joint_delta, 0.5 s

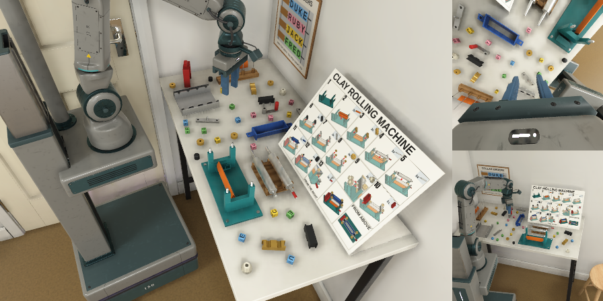R joints -4 6 -33 110 6 66 31, 424 -178 197, 0 3 -100, -89 -46 -2, 37. Torso joints 429. Camera 24 -932 796, 32 62 -72, 89 -46 0

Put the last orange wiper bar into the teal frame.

R411541590447508505527500
